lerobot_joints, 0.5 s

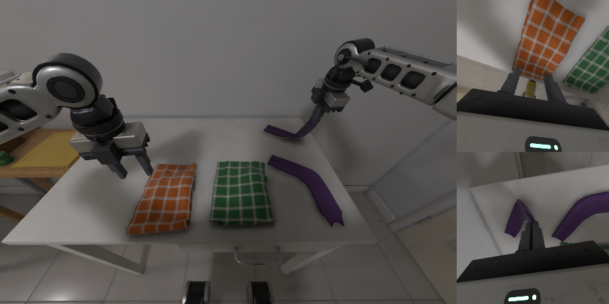R joints 92 41 -88 64 -93 85 -73, 592 -308 293, 16 1 -99, -98 -10 -16, 2. L joints 74 59 -63 126 91 -106 75, 348 223 303, 0 0 -100, 16 -99 0, 49. Torso joints 376. Base. Head 0 45. Camera 121 0 594, 71 0 -71, 0 -100 0
{"right_j1.pos": 92.2, "right_j2.pos": 41.3, "right_j3.pos": -88.3, "right_j4.pos": 64.3, "right_j5.pos": -93.1, "right_j6.pos": 84.9, "right_j7.pos": -72.6, "right_grip.pos": 2, "left_j1.pos": 73.8, "left_j2.pos": 58.8, "left_j3.pos": -62.5, "left_j4.pos": 126.4, "left_j5.pos": 91.2, "left_j6.pos": -105.7, "left_j7.pos": 75.1, "left_grip.pos": 45, "t1.pos": 376.0, "forward.pos": 0.0, "left.pos": 0.0, "turn_left.pos": 0.0, "pan.pos": 0.0, "tilt.pos": 44.9}

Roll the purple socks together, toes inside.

{"right_j1.pos": 103.5, "right_j2.pos": 42.3, "right_j3.pos": -86.3, "right_j4.pos": 77.4, "right_j5.pos": -89.9, "right_j6.pos": 93.2, "right_j7.pos": -59.3, "right_grip.pos": 1, "left_j1.pos": 73.8, "left_j2.pos": 58.8, "left_j3.pos": -62.5, "left_j4.pos": 126.4, "left_j5.pos": 91.2, "left_j6.pos": -105.7, "left_j7.pos": 75.1, "left_grip.pos": 45, "t1.pos": 375.6, "forward.pos": 0.1, "left.pos": 0.0, "turn_left.pos": 0.0, "pan.pos": 0.1, "tilt.pos": 44.8}
